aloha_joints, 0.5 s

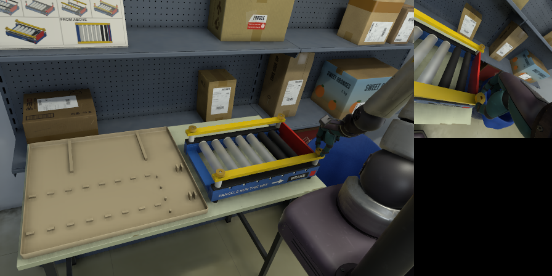R joints 61 28 23 135 164 16 172, 381 -196 132, 0 0 -100, 95 -33 0, 13, tips 14 28 124, 15 66 126, 7 45 63, -10 43 56, -22 42 51. Torso joints 671. Base. Camera -156 539 710, 71 -38 -59, -39 -91 13
[1.064, 0.494, 0.399, 2.348, 2.865, 0.274, 2.999, 0.13, 0.014, 0.028, 0.124, 0.015, 0.066, 0.126, 0.007, 0.045, 0.063, -0.010, 0.043, 0.056, -0.022, 0.042, 0.051, 0.671, 0.000, 0.000, 0.000]

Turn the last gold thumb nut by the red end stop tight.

[1.063, 0.489, 0.401, 2.350, 2.867, 0.270, 3.001, 0.25, 0.015, 0.020, 0.124, 0.015, 0.074, 0.125, 0.007, 0.043, 0.072, -0.010, 0.041, 0.060, -0.022, 0.039, 0.055, 0.671, 0.000, 0.000, 0.000]
